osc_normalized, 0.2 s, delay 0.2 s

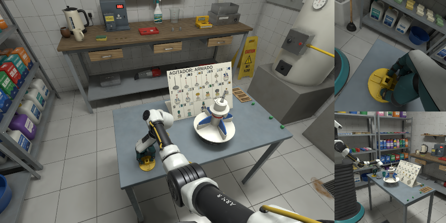R 488 -60 28, -26 0 -97, 1 100 0, 19, tips 15 23 124, 15 70 126, 6 43 75, -10 40 66, -22 39 60. Base. Head -18 42. Camera 89 -28 733, 68 -23 -70, -31 -95 1

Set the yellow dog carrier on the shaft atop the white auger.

[0.000, 0.000, 0.000, 0.000, 0.000, 0.000, 0.79, 0.002, 0.036, -0.003, 0.002, -0.046, 0.000, 0.000, 0.000, 0.000, 0.000, 0.000, 0.000, 0.000, 0.000, 0.000, 0.000, 0.000, 0.000, 0.000, 0.000]
